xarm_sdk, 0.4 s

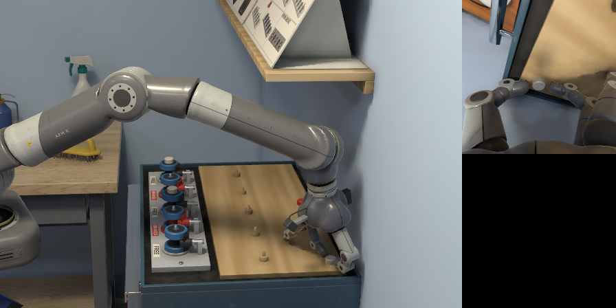R 705 -412 18, 22 3 -97, -4 100 2, 35, tips 0 -30 158, 30 124 157, 0 28 160, -30 123 158. Base. Camera -168 -1582 799, 44 83 -35, 89 -46 2
arm.set_servo_cartesian([705.4, -412.4, 17.7, 178.6, 13.1, -178.2])
arm.set_gripper_position(197)
arm.move_thumb(0.0, -30.4, 157.6)
arm.move_index(30.3, 124.4, 157.2)
arm.move_middle(0.0, 28.2, 160.5)
arm.move_ring(-30.3, 123.2, 158.4)
base.move(0.0, 0.0, 0.0)

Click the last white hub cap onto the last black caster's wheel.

arm.set_servo_cartesian([705.4, -412.4, 17.8, 178.6, 13.1, -178.2])
arm.set_gripper_position(118)
arm.move_thumb(0.0, -24.6, 157.6)
arm.move_index(30.3, 124.5, 157.1)
arm.move_middle(0.0, 18.9, 159.9)
arm.move_ring(-30.3, 124.7, 157.1)
base.move(0.2, 0.0, 0.0)
